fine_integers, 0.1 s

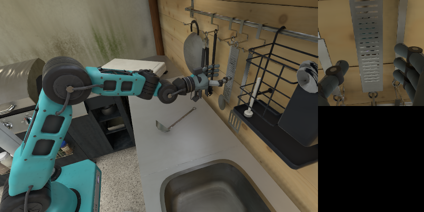R 751 155 311, 100 5 0, -5 100 0, 56, tips 0 -36 122, 19 35 123, 0 35 124, -19 35 124. Camera 435 -296 613, 10 77 -63, 96 -24 -15
75093,15473,31125,-417,15740,442,5619,0,-3599,12178,1935,3481,12342,0,3500,12370,-1934,3514,12376

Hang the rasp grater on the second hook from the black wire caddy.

70917,15488,31665,-469,16488,396,5959,0,-3775,12178,1935,3651,12342,0,3670,12369,-1935,3684,12376
